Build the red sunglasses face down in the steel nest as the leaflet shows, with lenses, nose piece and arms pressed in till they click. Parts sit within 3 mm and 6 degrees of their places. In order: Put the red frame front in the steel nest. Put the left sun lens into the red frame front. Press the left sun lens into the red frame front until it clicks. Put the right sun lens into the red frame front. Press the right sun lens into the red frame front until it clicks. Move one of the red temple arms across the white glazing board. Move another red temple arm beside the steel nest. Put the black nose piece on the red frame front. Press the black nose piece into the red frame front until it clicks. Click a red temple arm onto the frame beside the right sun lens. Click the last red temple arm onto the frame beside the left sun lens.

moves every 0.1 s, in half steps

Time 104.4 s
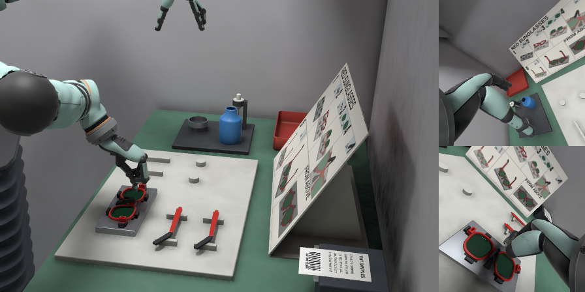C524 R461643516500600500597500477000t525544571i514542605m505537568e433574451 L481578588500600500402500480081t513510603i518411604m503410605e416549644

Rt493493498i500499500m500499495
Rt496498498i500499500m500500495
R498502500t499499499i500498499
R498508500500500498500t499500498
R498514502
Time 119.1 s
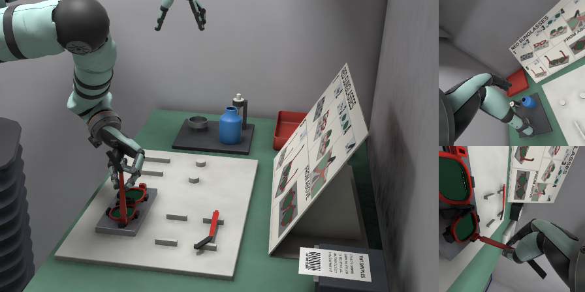C524 R459634500492561421599496487000t512530604i513548605m506537553e447554486 L481578588500600500402500480081t513510603i518411604m503410605e416548644

R498502500
hold
hold
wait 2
R498498500
R498496500500502500500
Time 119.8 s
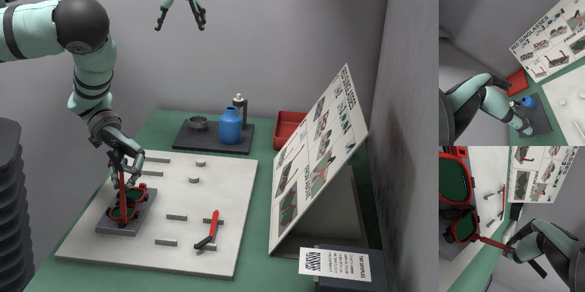C524 R459634500492561421599496486000t512530604i513548605m506537553e447554486 L481578588500600500402500480081t513510603i518411604m503410605e416549644

R498496500
R496496501498502500500
R496496501
R498496500500502500500
hold
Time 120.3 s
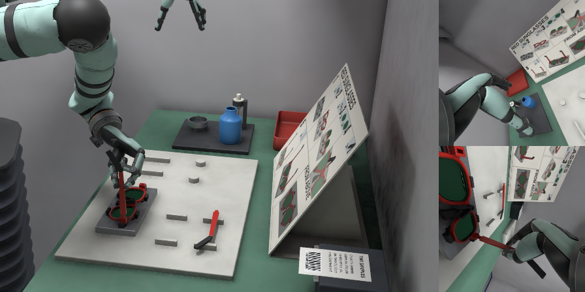C524 R459633500490560421599496485000t512530604i513548605m506537553e447553487 L481578588500600500402500480081t513510603i518411604m503410605e416549644

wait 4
R498498500
hold
hold
hold
R498496500
hold
R496496501498500500500
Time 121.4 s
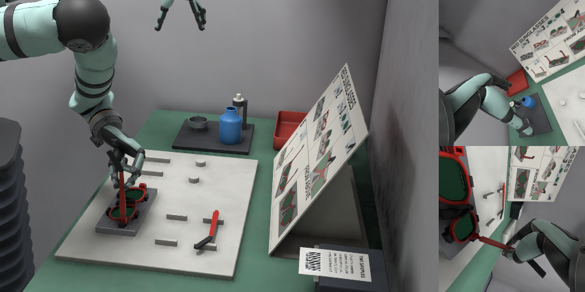C524 R459633500490560421599496484000t512530604i513548605m506537553e447553487 L481578588500600500402500480081t513510603i518411604m503410605e416548644

hold
hold
R498496500
hold
hold
R498498500500500498500
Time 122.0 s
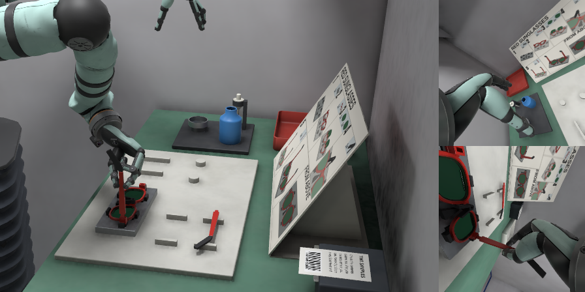C524 R459633500490560420599496485000t512530604i513548605m506537553e447553488 L481578588500600500402500480081t513510603i518411604m503410605e416548644

hold
R498500502
R498502502
R498504500t503507498i501494498m500501499
hold
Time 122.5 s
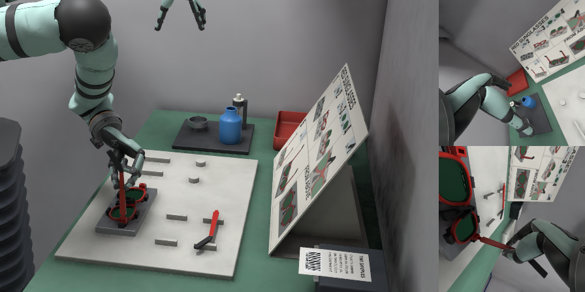C524 R459634500491560420599495485000t512530604i513548605m506538553e447554488 L481578588500600500402500480081t513510603i518411604m503410605e416548644

R498502500
R498502500502500498500
hold
R496498497500500500500
hold
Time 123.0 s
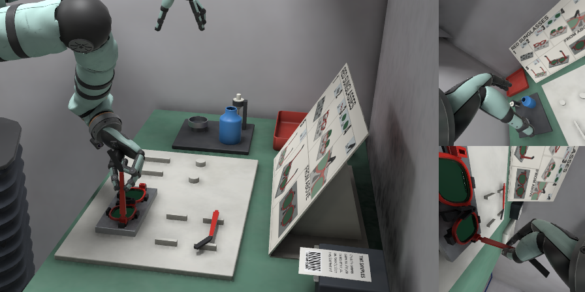C524 R459634500491560421599495484000t513531604i513548605m506538552e447554488 L481578588500600500402500480081t513510603i518411604m503410605e416549644

R498498500
hold
hold
R496498499502498498500
R496498499502496498500
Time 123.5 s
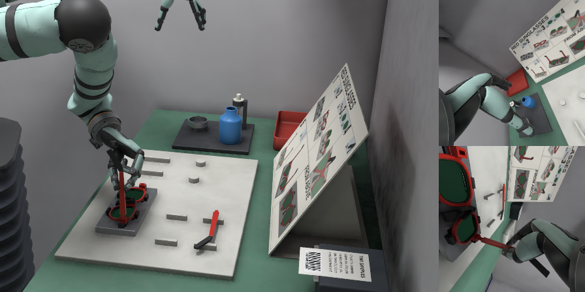C524 R459634500492561421599494485000t514531604i513548605m506538552e447554488 L481578588500600500402500480081t513510603i518411604m503410605e416549644

R496500497
R496504497
R498506500
R498506500
hold
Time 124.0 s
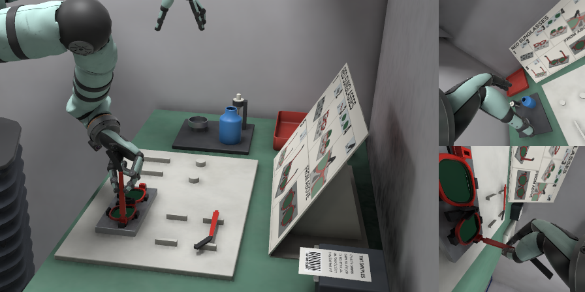C524 R459635500493561421599494486000t514531604i513548605m506538552e447555488 L481578588500600500402500480081t513510603i518411604m503410605e416549644

Rt500507498i501493498
hold
hold
hold
hold
